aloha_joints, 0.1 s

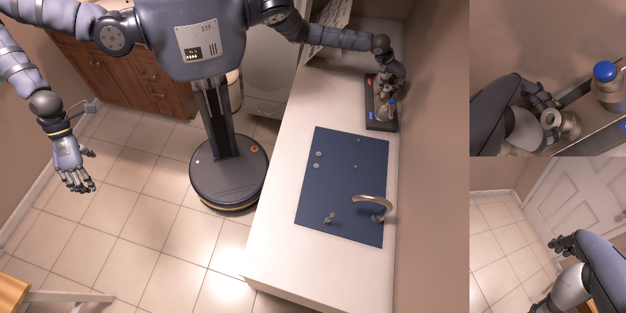R joints 22 122 -52 138 51 -23 61, 351 -409 323, 0 0 -100, 100 0 0, 96, tips 15 -12 123, 21 106 124, 4 106 125, -13 107 122, -28 104 102. L joints -34 26 64 86 35 -55 11, 131 742 108, 0 0 -100, -41 -91 0, 27, tips 15 -27 124, 24 -67 125, 6 -69 125, -10 -43 56, -22 -42 51. Torso joints 834. Base. Camera 800 0 1011, -49 3 -87, 21 97 -8
[-0.600, 0.456, 1.111, 1.500, 0.613, -0.958, 0.197, 0.28, 0.015, -0.027, 0.124, 0.024, -0.067, 0.125, 0.006, -0.069, 0.125, -0.010, -0.043, 0.056, -0.022, -0.042, 0.051, 0.391, 2.137, -0.909, 2.403, 0.898, -0.397, 1.066, 1.00, 0.015, -0.012, 0.123, 0.021, 0.106, 0.124, 0.004, 0.106, 0.125, -0.013, 0.107, 0.122, -0.028, 0.104, 0.102, 0.834, 0.000, 0.000, 0.000]

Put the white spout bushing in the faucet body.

[-0.596, 0.454, 1.106, 1.490, 0.610, -0.949, 0.194, 0.12, 0.016, -0.041, 0.120, 0.023, -0.061, 0.123, 0.006, -0.062, 0.123, -0.010, -0.044, 0.055, -0.022, -0.042, 0.051, 0.391, 2.138, -0.910, 2.404, 0.897, -0.398, 1.067, 1.00, 0.015, -0.012, 0.123, 0.021, 0.106, 0.124, 0.004, 0.106, 0.125, -0.013, 0.107, 0.122, -0.028, 0.104, 0.102, 0.834, 0.000, 0.000, 0.000]
